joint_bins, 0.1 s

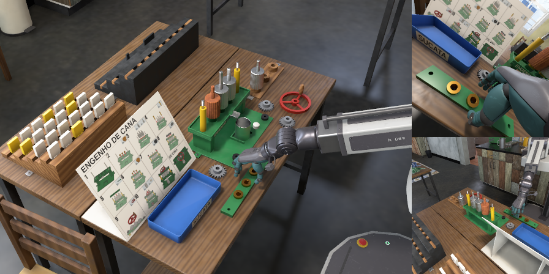R joints -18 70 41 -11 -33 27, 624 192 50, 0 11 -99, 100 0 0, 61, tips 15 10 122, 21 86 123, 4 86 123, -13 86 120, -28 86 105. Torso joints 707. Base. Camera 215 1208 1324, 35 -62 -70, -87 -49 0

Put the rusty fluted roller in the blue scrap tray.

128 128 128 128 128 128 230 128 122 128 129 132 126 129 134 128 129 112 120 130 112 127 128 128 128 128
